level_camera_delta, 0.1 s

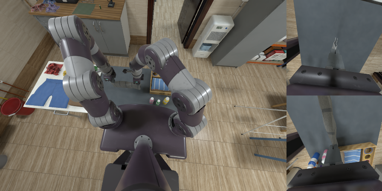R -41 686 371, 1 100 0, 8 0 100, 2. L -247 685 392, 0 100 0, 10 0 100, 2. Base. Camera 1712, 0 93 36, 100 0 0

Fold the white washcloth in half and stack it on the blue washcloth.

R516500498500500500499 L516499498500500500499 B500500500
